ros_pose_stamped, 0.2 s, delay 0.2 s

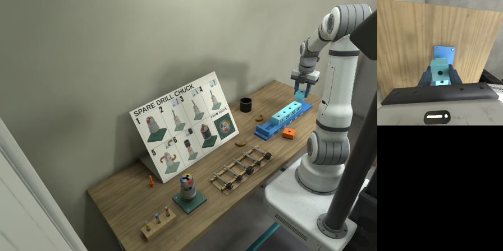R 351 -309 983, 1 -2 -100, -98 -18 -1, 39. Base. Camera -199 753 1690, 65 -45 -61, -63 -77 -9
pose: {position: {x: 0.3509, y: -0.3088, z: 0.9835}, orientation: {x: 0.768, y: -0.640, z: 0.009, w: 0.004}}
gripper: {position: 0.0392}
base: {forward: 0.0000, left: 0.0000, turn_left: 0.000}

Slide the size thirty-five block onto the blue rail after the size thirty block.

pose: {position: {x: 0.3392, y: -0.3064, z: 0.9563}, orientation: {x: 0.711, y: -0.703, z: 0.003, w: 0.000}}
gripper: {position: 0.0292}
